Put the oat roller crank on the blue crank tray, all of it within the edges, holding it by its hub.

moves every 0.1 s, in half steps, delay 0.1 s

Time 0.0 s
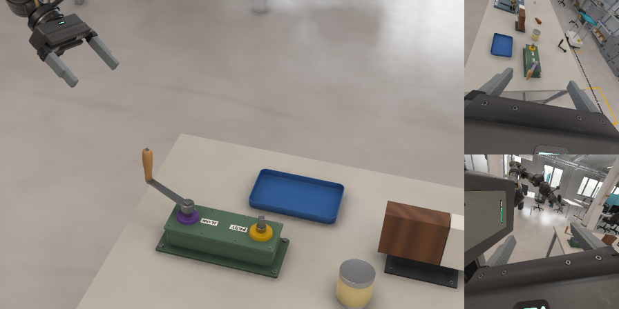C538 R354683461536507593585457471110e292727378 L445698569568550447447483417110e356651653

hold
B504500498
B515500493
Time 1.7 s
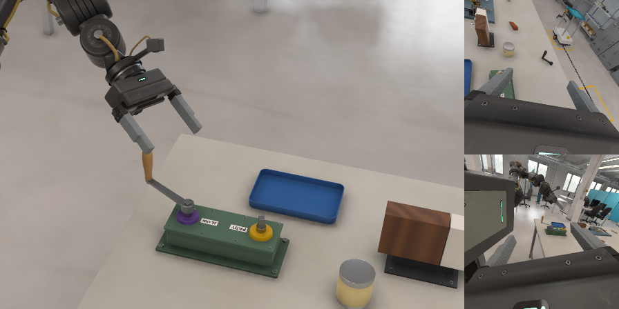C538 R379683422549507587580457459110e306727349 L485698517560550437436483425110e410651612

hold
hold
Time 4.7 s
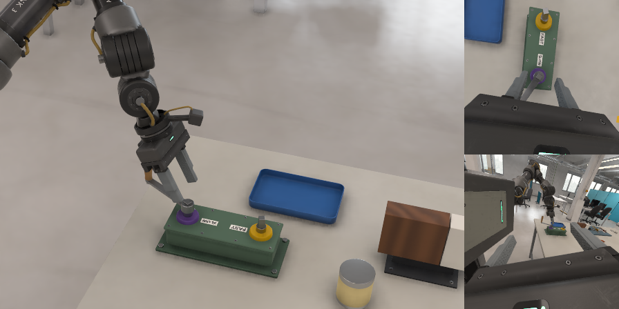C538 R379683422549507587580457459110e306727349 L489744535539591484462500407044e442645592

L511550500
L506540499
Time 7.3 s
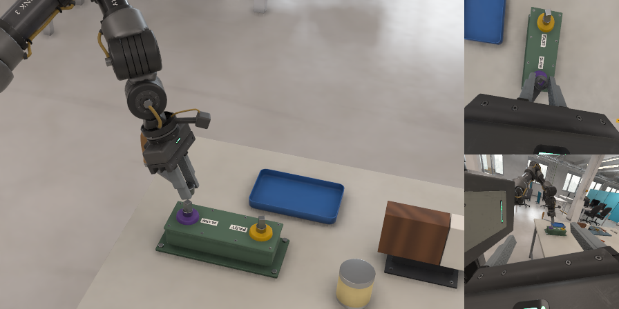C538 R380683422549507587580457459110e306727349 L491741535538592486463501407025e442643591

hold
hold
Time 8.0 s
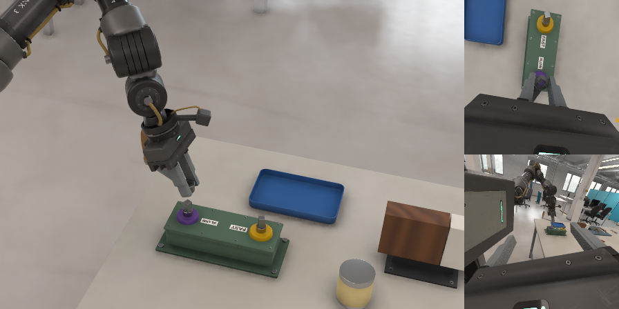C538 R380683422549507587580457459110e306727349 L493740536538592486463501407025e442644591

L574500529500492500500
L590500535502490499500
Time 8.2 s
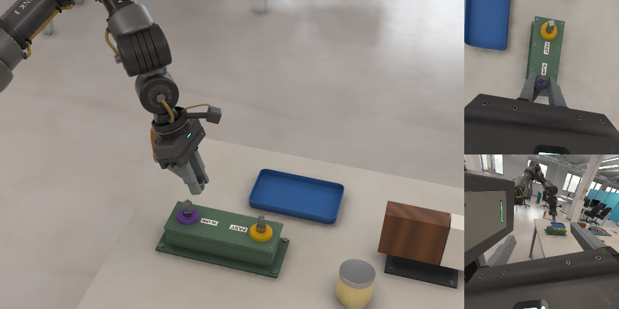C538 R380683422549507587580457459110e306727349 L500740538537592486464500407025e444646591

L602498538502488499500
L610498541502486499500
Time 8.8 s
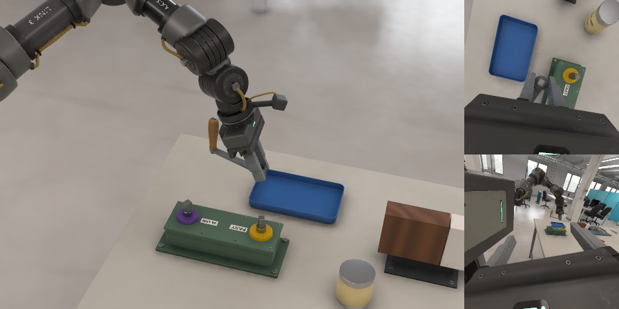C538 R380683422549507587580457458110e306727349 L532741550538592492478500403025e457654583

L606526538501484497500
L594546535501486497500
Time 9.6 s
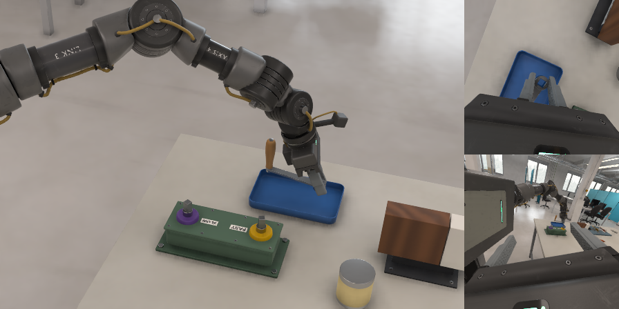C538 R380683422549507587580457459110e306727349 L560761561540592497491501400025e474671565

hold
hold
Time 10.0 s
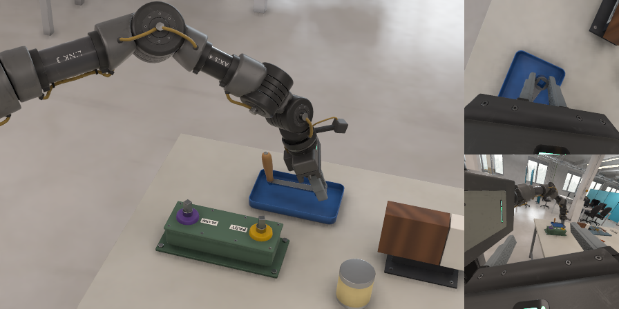C538 R380683422549507587580457459110e306727349 L560763561540592497491501400025e474672565

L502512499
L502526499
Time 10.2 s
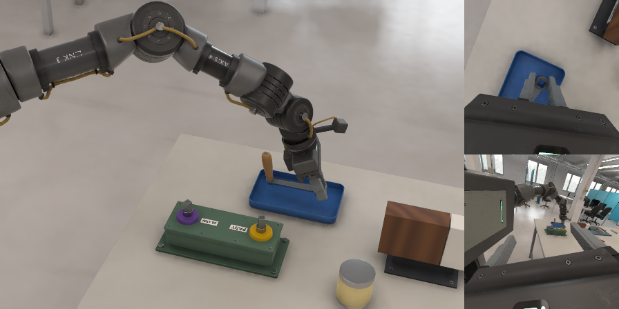C538 R380683422549507587580457459110e306727349 L560763561540592497491501400025e474672565

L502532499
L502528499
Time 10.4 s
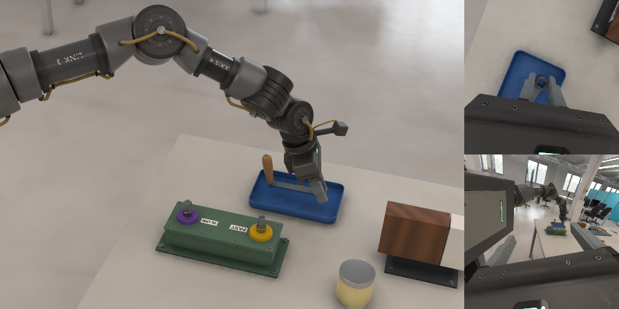C538 R380683422549507587580457459110e306727349 L560766561540592497491501400025e475675564

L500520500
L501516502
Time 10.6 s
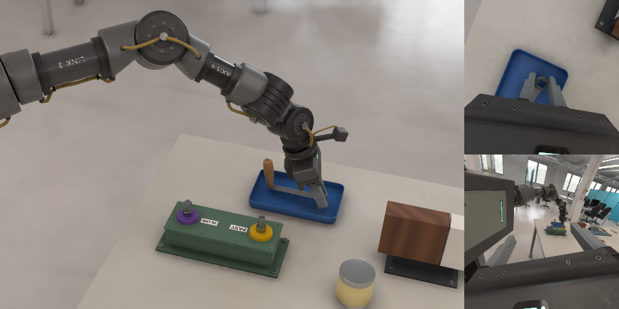C538 R380683422549507587580457459110e306727349 L561769560539592498491501400025e476676562

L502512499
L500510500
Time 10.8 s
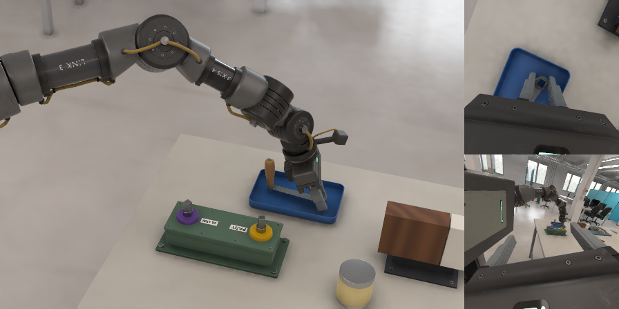C538 R380683422549507587580457459110e306727349 L561770560539592498491501400025e476677562

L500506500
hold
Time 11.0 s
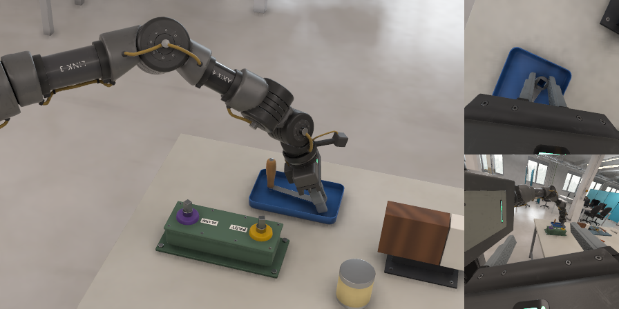C538 R380683422549507587580457459110e306727349 L561771560539592498491501400025e476677562

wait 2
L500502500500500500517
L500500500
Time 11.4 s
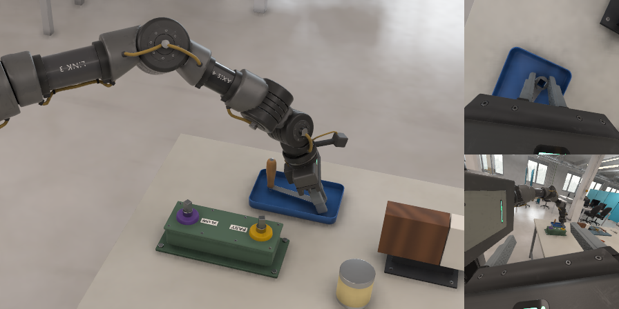C538 R380683422549507587580457459110e306727349 L561771560539592497491501400025e476677562

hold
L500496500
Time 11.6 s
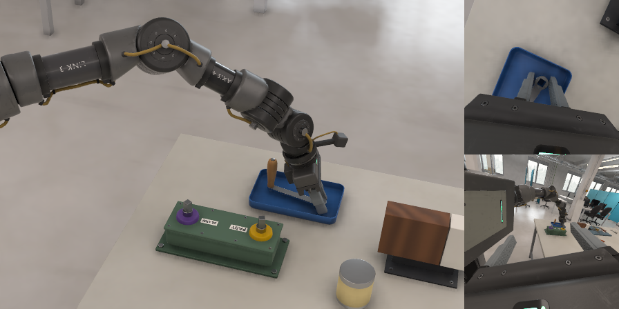C538 R380683422549507587580457459110e306727349 L561771560539592497491501400042e476677562

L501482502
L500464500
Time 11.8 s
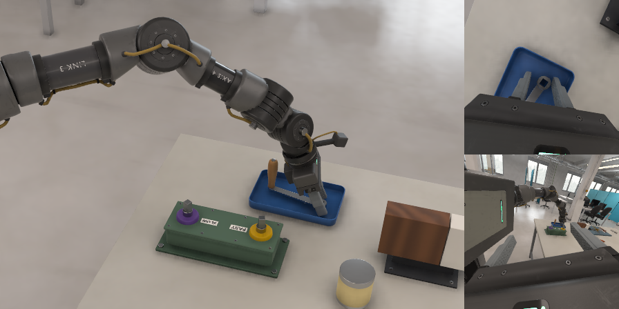C538 R380683422549507587580457459110e306727349 L561771560539592497491501400042e476677562

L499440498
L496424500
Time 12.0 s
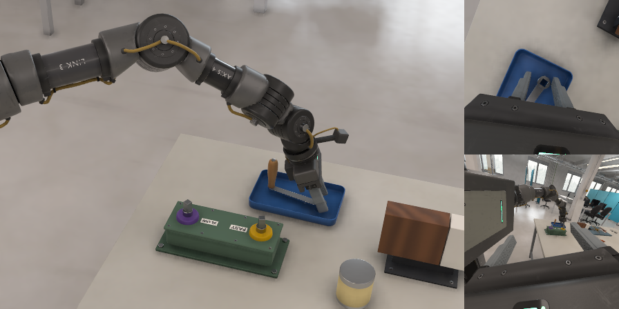C538 R380683422549507587580457459110e306727349 L561768561539592497491501400042e475675563

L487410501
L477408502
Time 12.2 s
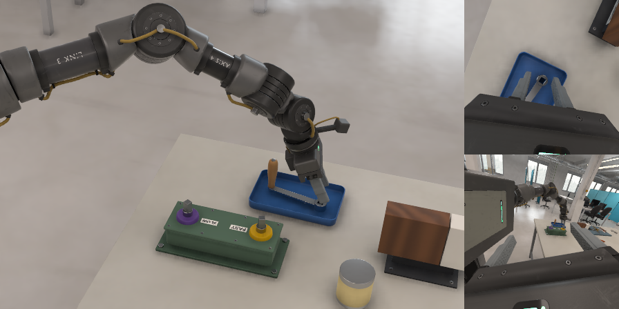C538 R380683422549507587580457459110e306727349 L561760561540592497491501400042e474671564

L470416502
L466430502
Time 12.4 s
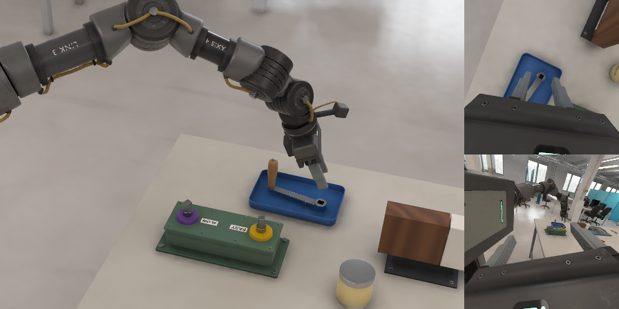C538 R380683422549507587580457459110e306727349 L558749561540592497491501400042e469662569

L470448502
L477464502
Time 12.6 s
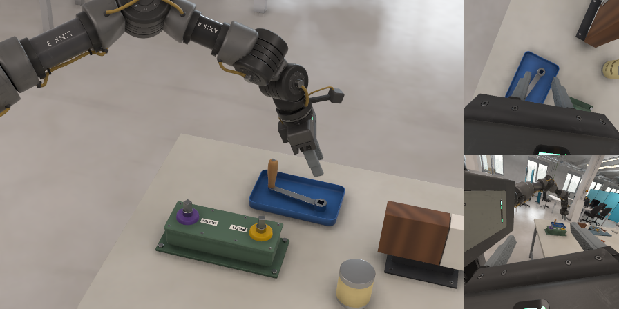C538 R380683422549507587580457459110e306727349 L554742561540592497491501400042e466658572

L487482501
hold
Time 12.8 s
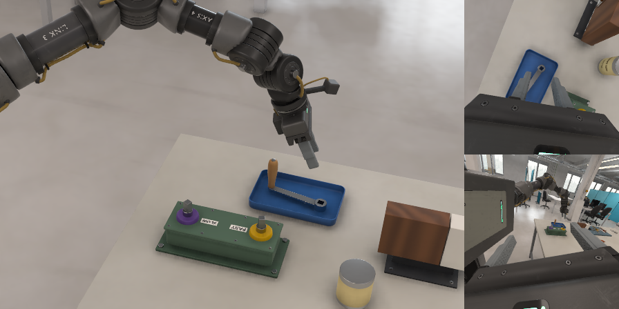C538 R380683422549507587580457459110e306727349 L553739561540592497491501400042e465657573

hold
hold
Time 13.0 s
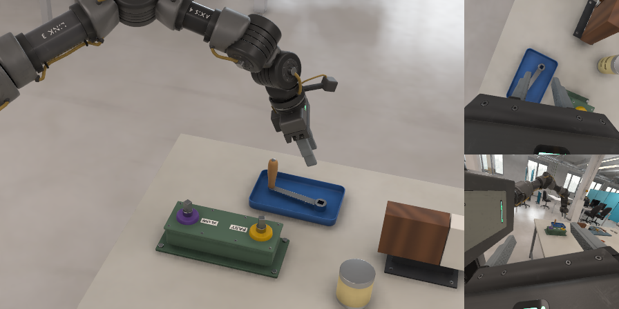C538 R380683422549507587580457459110e306727349 L552739561540592497491501400042e465656573

hold
hold
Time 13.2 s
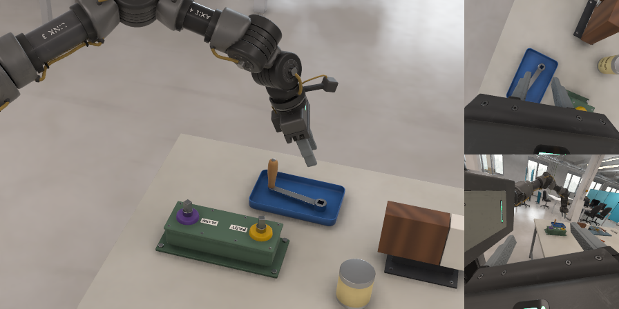C538 R380683422549507587580457459110e306727349 L552739561539592497491501400042e465656573

hold
hold
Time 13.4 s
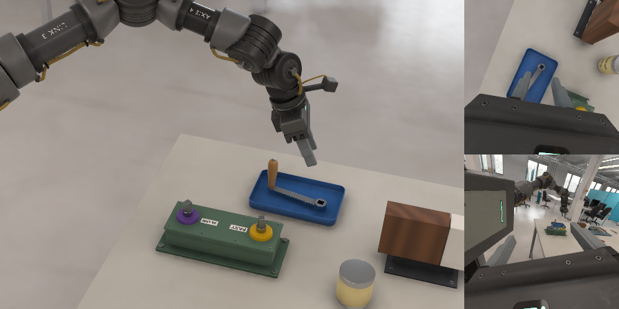C538 R380683422549507587580457459110e306727349 L552739561540592497491501400042e465656573

hold
hold
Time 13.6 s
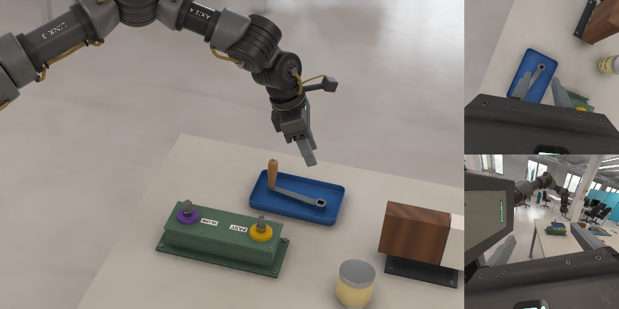C538 R380683422549507587580457459110e306727349 L552739561539592497491501400042e465656573

hold
hold
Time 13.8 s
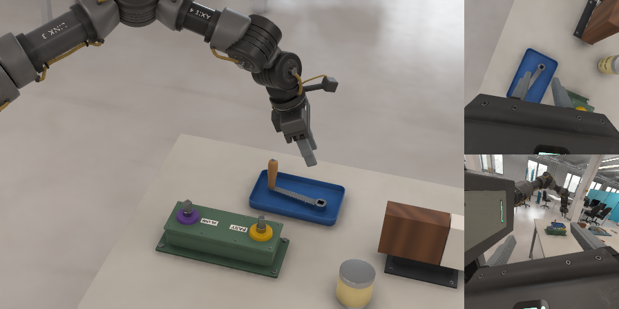C538 R380683422549507587580457459110e306727349 L552739561539592497491501400042e465656573

done
